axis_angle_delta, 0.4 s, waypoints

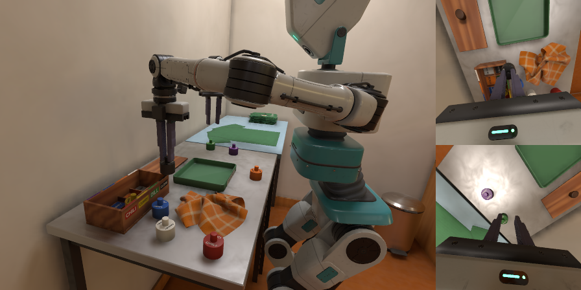R 476 -226 158, 0 0 -100, 84 54 0, 35. L 546 203 135, -1 0 -100, -98 18 1, 15. Base. Camera 310 847 396, 12 -94 -31, -99 -14 4

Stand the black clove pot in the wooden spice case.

right position: 0.0 0.0 0.0; rotation: 0.72 0.70 -0.02 0.1
left position: 3.7 0.7 -0.1; rotation: 0.30 -0.95 -0.04 0.9; gripper: 0.0
base: 0.0 0.0 0.0
